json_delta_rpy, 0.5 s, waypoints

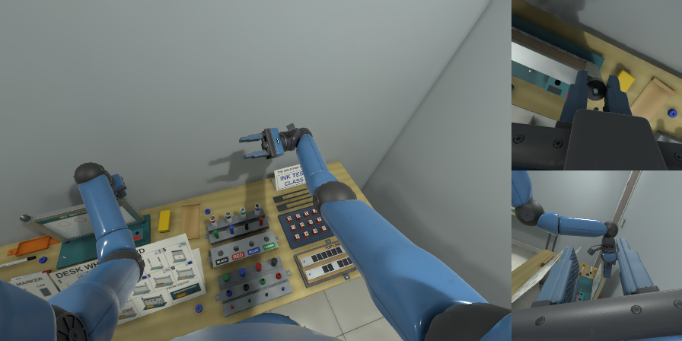R 599 32 493, -39 90 19, 82 25 52, 45. L 571 542 263, 29 18 -94, 53 -85 0, 22. Base. Head 0 52. Camera 106 0 998, 62 0 -78, 0 -100 0

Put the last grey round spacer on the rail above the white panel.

{"right": {"position": {"x": 0.8, "y": 0.7, "z": 0.3}}, "left": {"position": {"x": -0.2, "y": -0.3, "z": -0.5}, "grip": 0.35}, "base": {"forward": -0.1, "left": 0.5, "turn_left": 0.0}, "head": {"pan": 0.1, "tilt": 0.1}}
